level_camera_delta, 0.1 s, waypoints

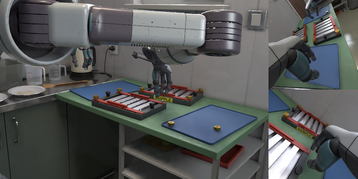R 136 376 1310, 0 100 2, 54 -2 84, 35, tips 21 30 153, 30 86 154, 6 85 155. L -304 313 1631, 0 100 0, -94 0 35, 35, tips 21 -30 154, 30 -85 154, 5 -86 154. Base. Camera 477, 1 27 96, 100 -2 0

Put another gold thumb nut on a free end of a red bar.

R578500421499477500499t500499500i500500500m500500500 L501500500500500501499i500501500m500501500 B500500500
